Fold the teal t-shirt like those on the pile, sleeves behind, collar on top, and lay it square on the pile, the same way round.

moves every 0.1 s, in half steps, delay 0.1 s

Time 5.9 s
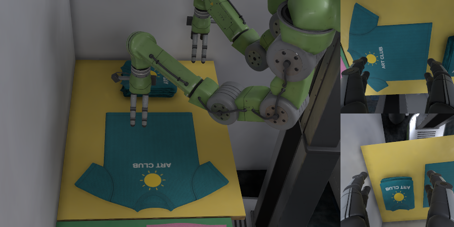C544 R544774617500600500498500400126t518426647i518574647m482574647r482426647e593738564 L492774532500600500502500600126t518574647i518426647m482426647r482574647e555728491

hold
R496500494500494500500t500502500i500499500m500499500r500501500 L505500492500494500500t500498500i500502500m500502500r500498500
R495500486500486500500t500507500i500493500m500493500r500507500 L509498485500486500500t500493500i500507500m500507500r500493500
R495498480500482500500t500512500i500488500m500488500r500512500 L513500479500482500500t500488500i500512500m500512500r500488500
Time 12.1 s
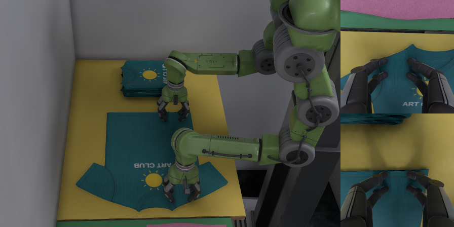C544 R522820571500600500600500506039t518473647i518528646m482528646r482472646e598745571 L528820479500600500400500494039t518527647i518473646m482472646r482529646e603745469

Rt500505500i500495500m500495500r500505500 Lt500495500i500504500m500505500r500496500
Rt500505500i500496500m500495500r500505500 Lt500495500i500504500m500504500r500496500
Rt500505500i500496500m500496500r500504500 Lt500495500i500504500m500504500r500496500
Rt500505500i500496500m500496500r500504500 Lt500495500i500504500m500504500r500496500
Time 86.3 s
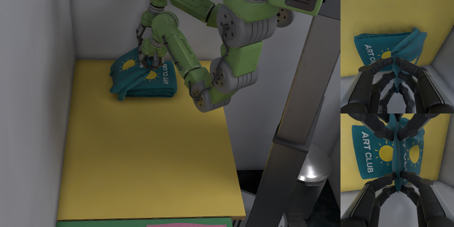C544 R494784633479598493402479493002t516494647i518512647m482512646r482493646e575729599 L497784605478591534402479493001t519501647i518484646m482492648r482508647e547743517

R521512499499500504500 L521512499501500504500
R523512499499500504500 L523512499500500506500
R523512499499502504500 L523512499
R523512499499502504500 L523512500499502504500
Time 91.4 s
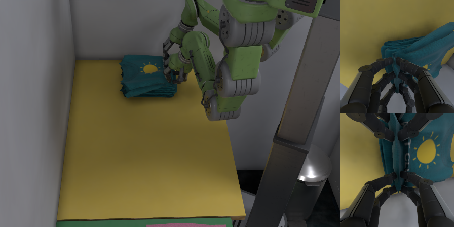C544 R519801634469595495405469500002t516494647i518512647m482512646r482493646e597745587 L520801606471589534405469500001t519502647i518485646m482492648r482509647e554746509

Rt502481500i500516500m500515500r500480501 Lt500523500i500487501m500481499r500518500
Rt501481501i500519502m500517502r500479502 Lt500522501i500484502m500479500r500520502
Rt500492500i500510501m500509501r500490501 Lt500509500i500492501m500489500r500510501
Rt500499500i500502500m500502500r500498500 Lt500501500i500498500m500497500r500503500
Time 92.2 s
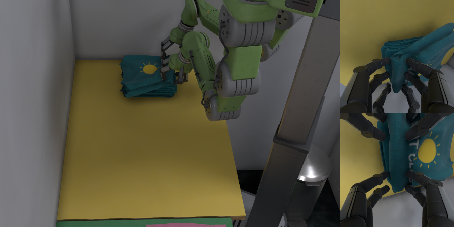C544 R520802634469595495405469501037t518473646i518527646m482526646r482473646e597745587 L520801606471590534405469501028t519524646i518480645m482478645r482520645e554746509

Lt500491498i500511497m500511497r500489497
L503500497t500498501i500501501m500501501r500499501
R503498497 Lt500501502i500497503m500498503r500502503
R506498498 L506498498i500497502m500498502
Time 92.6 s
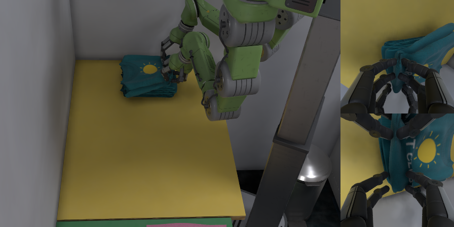C544 R520802634469595495405469501037t518474646i518527646m482526646r482473646e597745587 L520801606471590534405469501006t519514644i518492642m482490643r482509642e555746509

R506498498 Lt500501501i500497502m500498502r500502502
R506496498 L506498498t500501501m500498501r500502501
R506496498 L506498498i500498501m500498501r500502501
R506498498 L506496498i500498501m500498501r500502501
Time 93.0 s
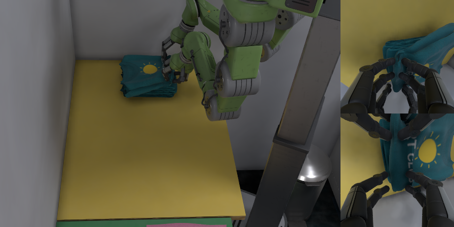C544 R520801634469595495405469501037t518474646i518527646m482526646r482473646e598745586 L521801606471590534405469501012t519516645i518489645m482487645r482512645e555746509

R508498497 L506496498r500502501
R510496499499500498500 L508496499t500501501i500498501
R511494501 L513494500501500497500
R513492500501500496500 L515492499501500496500m500499500
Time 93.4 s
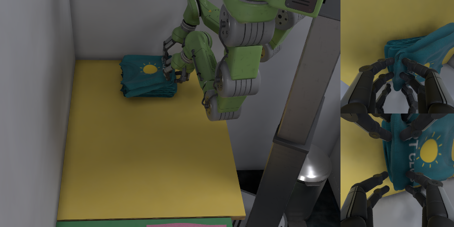C544 R522801634470595495405470501037t518474646i518527646m482526646r482473646e598745586 L522801606471590534405469501015t519517646i518487646m482486646r482513646e555746509

R515490499501498496500 L516492499501500496500
R514488497500498494500 L516490499500500494500t500499500
R512488498500500494500 L515488499500498494500
R508486499500500494500 L510486499500498494500r500501501
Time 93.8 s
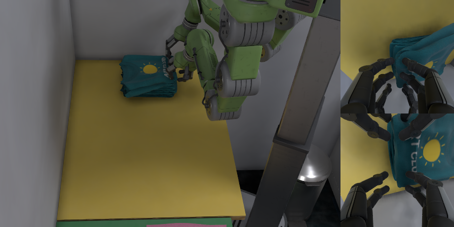C544 R525799634474596495403474500037t518474646i518527646m482526646r482473646e598745586 L525799607475591534404473500015t519517647i518486646m482485646r482514646e555746509

R506484498501500491500 L506484498499500492500t500504500i500493501m500494501r500508501
R504478499501498491500 L504478499501500491500t500509500i500488501m500489501r500512501
R504472499499498492500 L504472499501498491500
R504466499499500490500 L503466497501498491500t500505500i500493500
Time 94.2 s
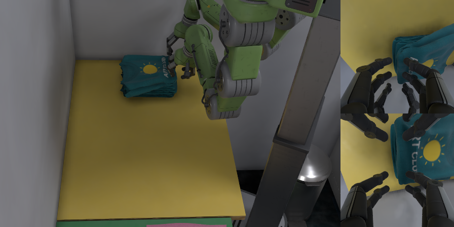C544 R526795635479598495402479499037t518474646i518527646m482526646r482473646e597744587 L527795607480592534402479499028t519523647i518479647m482478647r482522647e555746510

R501464497501498489500 L503462497501498489500
R499460496501498489500 L502460499500500487500
R499458498500498487500 L502458499499500490500
R499470498 L502470499500498494500
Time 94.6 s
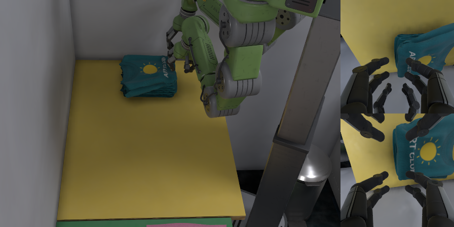C544 R526787634487599495401487498037t518474646i518527646m482526646r482473646e594742590 L527787607488593534401488498036t519526647i518474647m482474647r482526647e554745511

hold
hold
hold
hold
R495496498502496499500t500494500i500506500m500506500r500494500 L497500491499500498500t500498499i500503499m500503499r500497499
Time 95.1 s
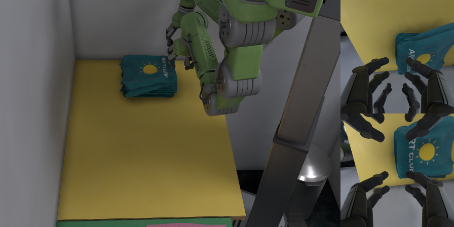C544 R526784634490599495401490498037t518474646i518527646m482526646r482473646e592741591 L527784607489593534401489498036t519526647i518474647m482474647r482526647e553744513

R488494496502490499500t500489500i500511500m500512500r500489500 L490500484497500499500t500494499i500509498m500509498r500491498
R484494495502486499500t500484500i500516500m500516500r500484500 L487498481497500499500t500498500i500503499m500504499r500496499
R481494494501486497500t500483500i500518500m500518500r500482500 L486498477497500499500t500494499i500509498m500509498r500491498
R478494493503484497500t500483500i500518500m500519500r500482500 L485500475497500499500t500502501i500497501m500497501r500504501
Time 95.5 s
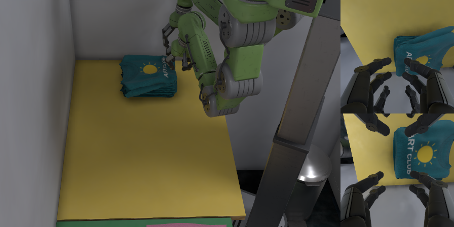C544 R523784634491599495401491490063t518460646i518539646m482539647r482461646e590740592 L525784604490594533400490498027t519522646i518479645m482480646r482520646e553744512

R477494493504482499500t500483500i500518500m500519500r500482500 L485500475497498499500m500496501
R475492494502480499500t500482500i500518500m500518500r500482500 L483498474497498497500
R475494494502480499500t500482500i500518500m500518500r500482500 L481498475497500497500
R473496494502480499500i500515500m500515500r500485500 L479498475496500499500
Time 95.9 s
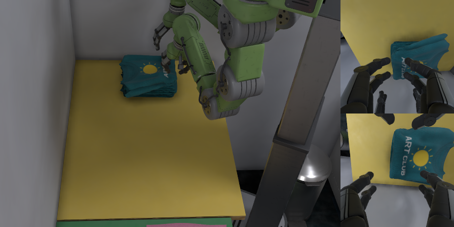C544 R518782633493600496403493476109t518437647i518562647m482562647r482438647e586739595 L521784598492595531400492497030t519523647i518477646m482477646r482523646e553744509

R470496493502478499500t500493501 L478498474496498499500
R468496494502478499500t500495500 L478498474497498497500
R468496494502478499500t500498500 L476500474497500497500
R466496495502478499500 L476500474497500499500
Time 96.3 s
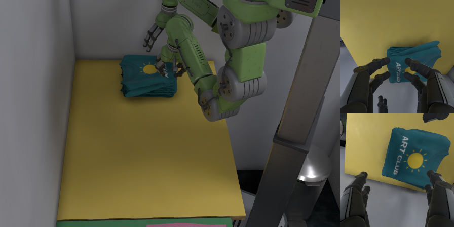C544 R511782632495600496408494460126t519425647i518574647m482574647r482426647e580738597 L516784593493596528400494497031t519524647i518477646m482477646r482524646e552744508

R466498493502476499500 L475500477496498499500
R466498493502476499500 L473498477496498499500
R464498493500476500500 L474498479497498497500
R465500495500476500500 L474502479
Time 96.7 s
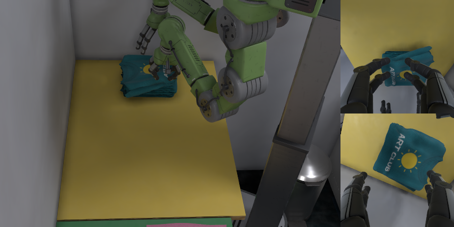C544 R502782631497600496418495442126t519426647i518574647m482574647r482426647e572735600 L510784588495597526400496496031t519524647i518477646m482477646r482524646e551744507

R465502495500476500500 L475504481497500499500
R464504493500476500500 L475508481497500499500
R465504495500478500500 L473510484497498499500
R465508495500478500500 L473514484497498499500
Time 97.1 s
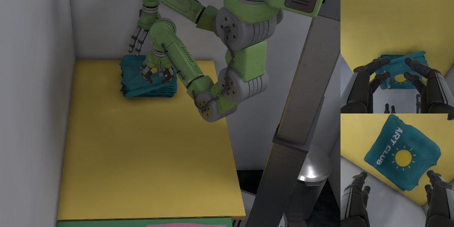C544 R495783630498600496429496430126t519426647i518574647m482574647r482426647e566733601 L504786584496597524400497496031t519524647i518477646m482477646r482524646e550744507

R465510495500478500500 L475516483497498499500
R465512495500478500500 L476518485497498499500
R466514495501480502500 L477518487
R468514494499480503500 L477520487497500499500
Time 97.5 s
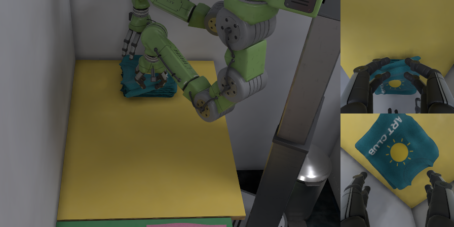C544 R487786629500600495441496419126t519426647i518574647m482574647r482426647e559731603 L499790581497597522400498494031t519524647i518477646m482477646r482524646e548744508

R471514495498482501500 L477522487
R472514497498482501500 L478520491
R472514497498484501500 L480520492500498500500
R474514498501486502500 L482520491499498498500
